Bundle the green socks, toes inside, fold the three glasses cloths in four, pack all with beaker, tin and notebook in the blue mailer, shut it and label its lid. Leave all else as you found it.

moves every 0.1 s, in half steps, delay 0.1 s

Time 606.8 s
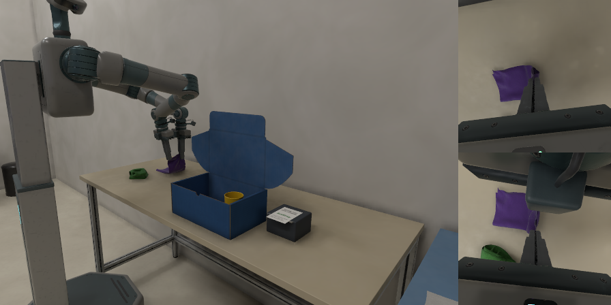C513 R414607671513598513572500431002e451504601 L429610687499600499572500431002e354509713

R471496522497500504500e476502527 L474492525
R478496515 L481492518
R487498506
hold
L500496498
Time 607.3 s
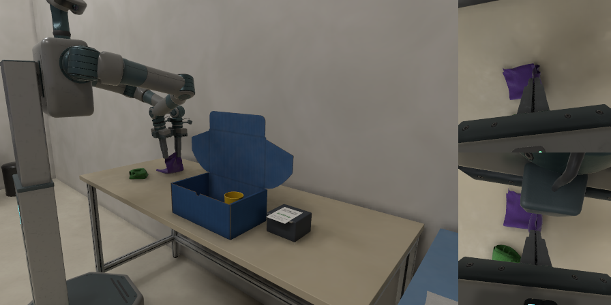C513 R409606675511599512572500431002e447504605 L424609692499600498572499431002e350508716

hold
hold
hold
Re502532488
Re504562474
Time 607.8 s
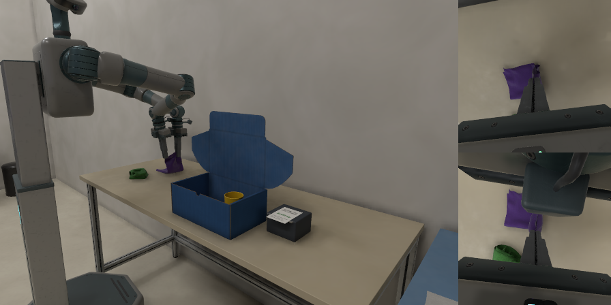C513 R409606675511599512573500431002e447505605 L424609692499600498572500431002e350508716

Re503582464
Re497590463
Re491590464
Re483590467
Re478586469
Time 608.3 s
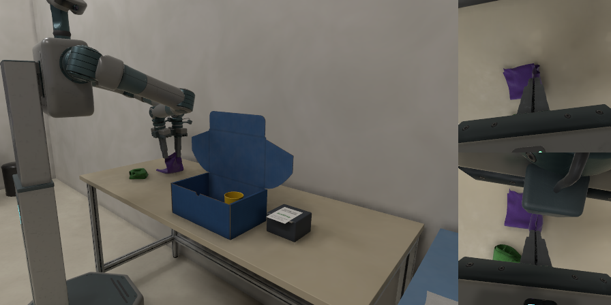C513 R409606675511599512573500431002e447523597 L424609691499600498572500431002e350508716

Re472584472
Re468584473
R498504498498500498500e466566485 L498500500
R494506501e469540502 L495502505498500498500
R486510510497500493500 L488508512497500495500
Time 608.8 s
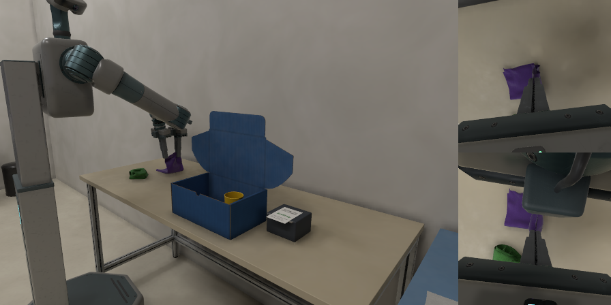C513 R409607676511599511573500431002e440539593 L424609692499600498572499431002e349508716

R479516519493500491500 L481512519495500491500
R472520524491500491500 L475516523493500491500
R470522528492500489500 L472518524492500489500
R472524528492500489500 L475522523491500491500
R474526525492500489500 L477524521491500491500
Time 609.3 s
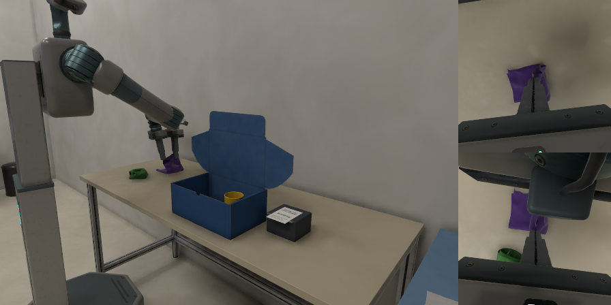C513 R403611682518598505572490431002e430539602 L419613697506600492572491431002e339511721

R477530521494500489500 L479526517493500491500
R479534519493500491500 L479528517493500491500
R479538519493500491500 L482530516493500491500e469520506
R479538519493500491500 L482532516491500491500e471522504
R481538518494498489500 L484532516491500491500
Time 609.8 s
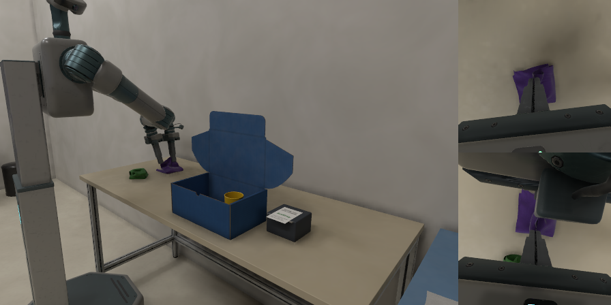C513 R398619687525597499571481432002e417540611 L415620701512598486571482432002e331515723

R484538516495498489500 L484532514491500491500
R486532512495500491500 L486526510493500493500
R489522508 L491518509497500495500
R493512505498500498500 L495510503499500496500
hold
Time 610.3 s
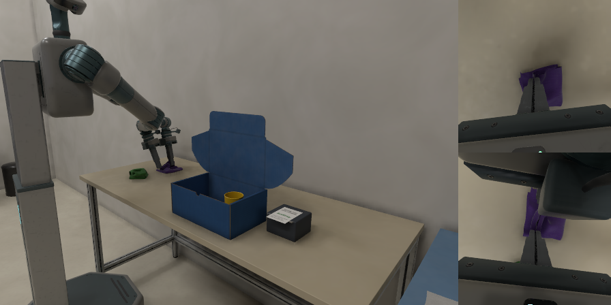C513 R395626690531595496570474433002e406541616 L412626704517597482570475433002e326519723

hold
R499498496
hold
L498498498
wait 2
R499498494
hold
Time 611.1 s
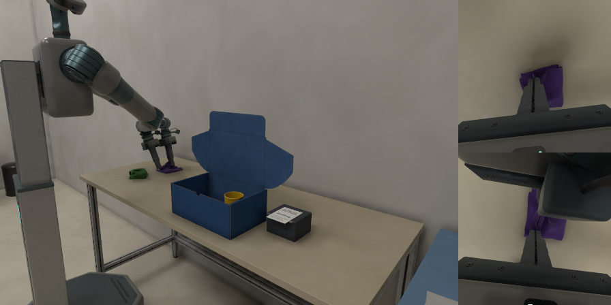C513 R395626690531595496570474434002e406541616 L412626704518597482570474433002e325520723

hold
hold
R498498498500500500510 L498496500500500502510
R496498499502500502512 L496496501502500502516
R493498503505500505500 L491496505501500504500
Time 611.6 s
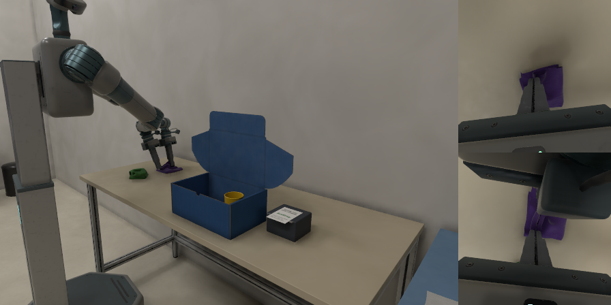C513 R395626690531595496570474434014e406541616 L412626705518597481570475433018e325519723

R493496505507500505509 L487496506503500505511
R493496505507500505500 L487496508503500505500
R491496505507500505503 L489496506503500505505
R493496503505500505500 L489496505
R493496503503500505500 L492496503502500502500
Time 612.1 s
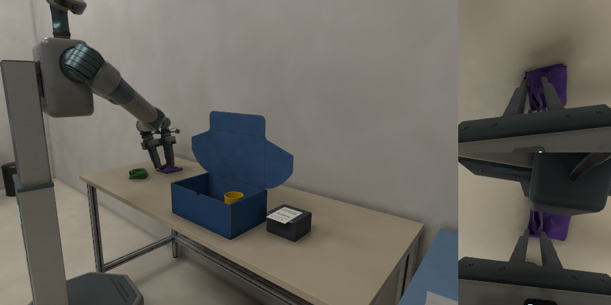C513 R394626692527596501571480432026e408542614 L409626706514598483571478433034e325518723

hold
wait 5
L501498496
hold
hold
hold
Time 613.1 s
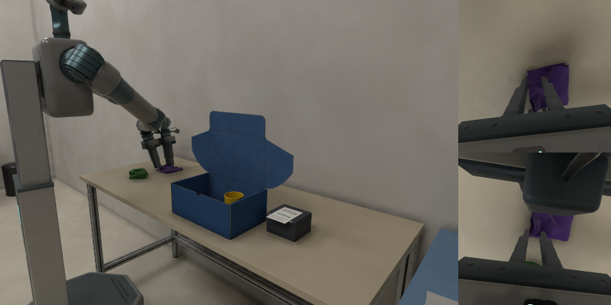C513 R393626692526597501571482432026e408542614 L409626707514598484571479433034e325518723

R496492501505500505500 L492494503505500505500
R491486507511500510500 L484488510509500509500
R487476508514500516500e535500481 L479480521514500512500
R489468505516502518500e544498476 L476472527516500514500
R495458495512502518500 L479460535516500512500
R502454484508500517503 L482454538514500512500
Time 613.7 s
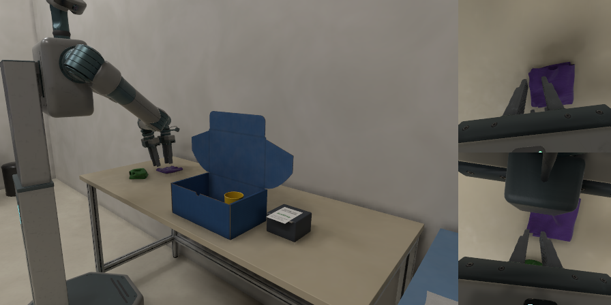C513 R391622694517598509572494431026e416542610 L405622711506599492572490431034e326513725

R507452479504498515500 L484448542513498510500
R512454475502496512500 L482450540511498510500e505462509
R513458478499490510500 L480452540507494505500
R513462480495484507500 L474456537504492503500
R515466482493478505500 L470458538502488500500
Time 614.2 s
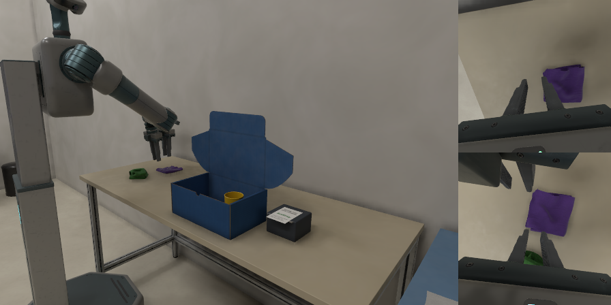C513 R393612690506599512575503434029e426540605 L401612720500600500574500433034e324505727

R514470484491476505500 L470458540500488500500
R516472486491476505500 L471462536500488500500
R514474486493478503500 L473466532500488502500
R512478488495484503500 L478474525
R510484489496488501500 L485478518500494500500
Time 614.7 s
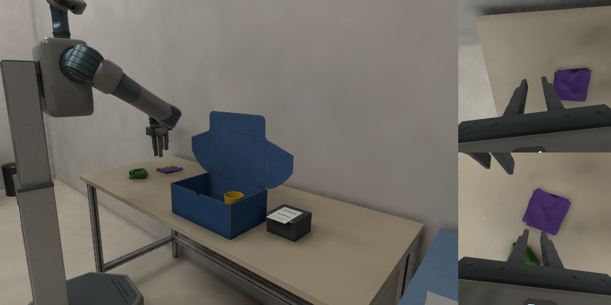C513 R396606687501600507585502448029e431536604 L395604729500600500580500440034e317501730

hold
hold
hold
hold
hold
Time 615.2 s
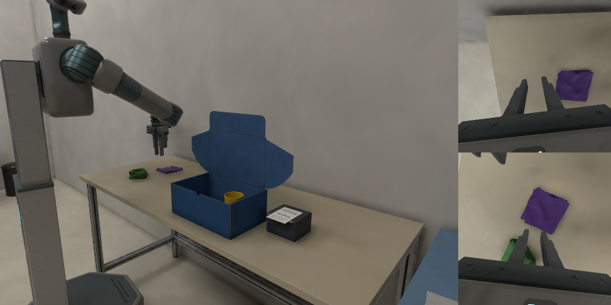C513 R397605686501600505587502451029e431535604 L393602731500600500581500441034e315500731

Re507480507
R498496498e518456515
Re523436524
Re523428524
Re519424525
Re514422526
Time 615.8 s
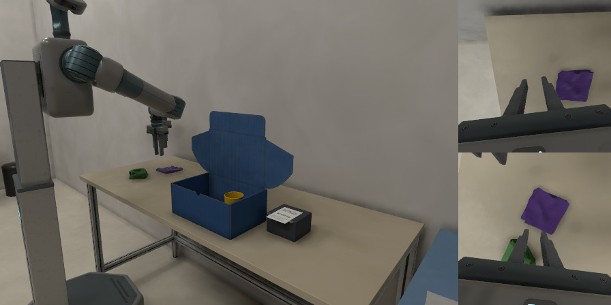C513 R397605686501600505587502451029e436522608 L393602731500600500581500441034e315500731

Re508422527
Re502422529
Re496426528
Re492434525
hold
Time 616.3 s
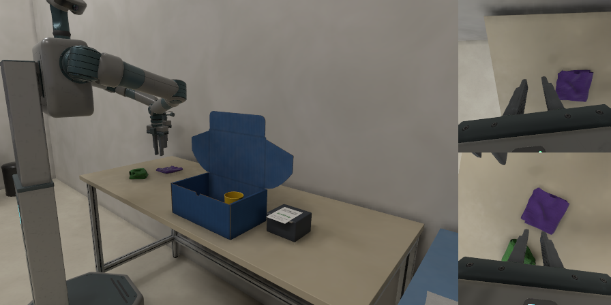C513 R397605686501600506587502451029e437505614 L393602731500600500581500441034e315500731

R501498496
hold
hold
R501500496500494500500
R501502496500486500503
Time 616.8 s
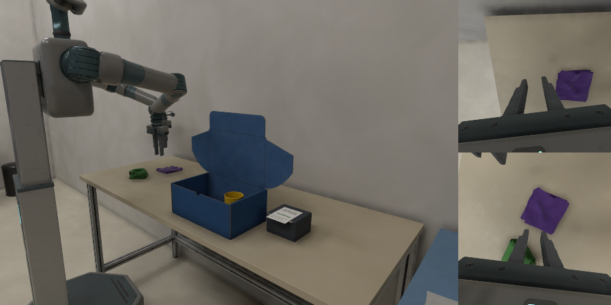C513 R397605686501600505587502452029e437503615 L393602731500600500581500441034e315500731

R501504494500476500500
R501504494498468498500
R503506492498464498500e493500505
R503506492498462498500
R503506492498460498500
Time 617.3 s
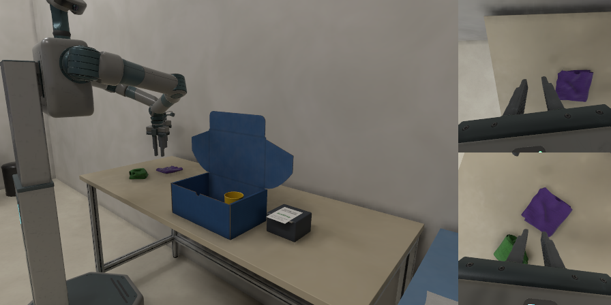C513 R398607685500600504596501473032e436503615 L393602731500600500581500441034e315500731

R501506492498460498503
R501506492498460498500
R503506492498460498500
R503508494498460498500
R503510494498462498500
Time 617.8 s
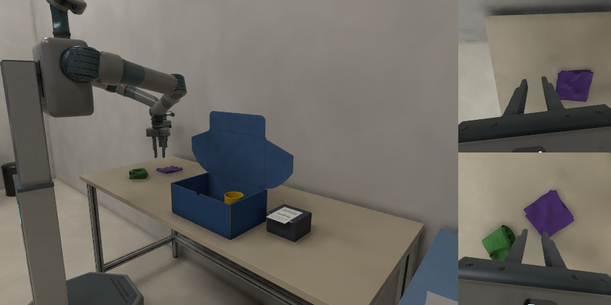C513 R399609685501600503600499505035e436504615 L393602731500600500581500441034e315500731

R501510494498462498500
R501510492498460498500e493506503
R501512494501460496500e493506503
R503514494501460496500e491506507
R503518496501462496500e492512503
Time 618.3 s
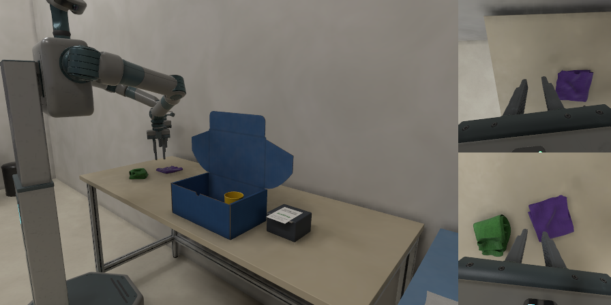C513 R399612684502600502594497535035e435505616 L393602731500600500581500441034e315500731

R503522496500462498503e492514503
R503526496500460498500
R503528496500460498500
R503526496501462496500
R503524496501466496500
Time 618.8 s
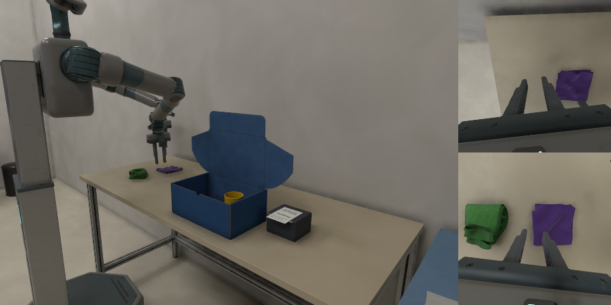C513 R400618684503600503579495561038e433508616 L393602731500600500581500441034e315500731

R503518496500474498500
R502512498500482498500
R500506498500490500500
hold
R498498498502498500500
